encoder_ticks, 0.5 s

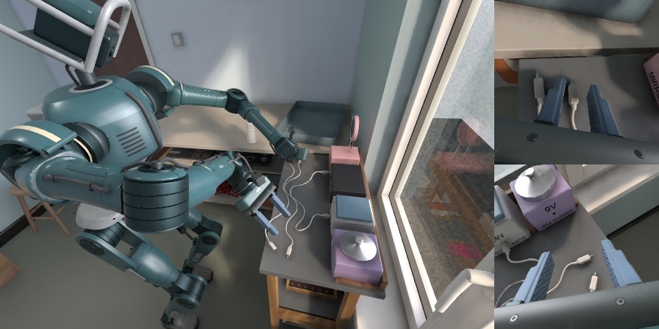R joints 96 18 -119 108 45 -88 -53, 509 -107 123, 67 -32 -67, -44 -90 0, 60. L joints 68 33 -95 75 -148 91 120, 575 340 31, 30 69 -66, 92 -39 1, 28. Torso joints 346. Base. Camera 537 -511 620, -19 78 -59, 98 16 -10
3139,2247,693,3278,2560,1042,1447,60,2823,2422,971,2896,360,3088,3412,28,346,0,0,2048

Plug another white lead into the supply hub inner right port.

3139,2247,693,3278,2560,1042,1447,60,2807,2411,967,2869,350,3066,3418,23,346,0,0,2048
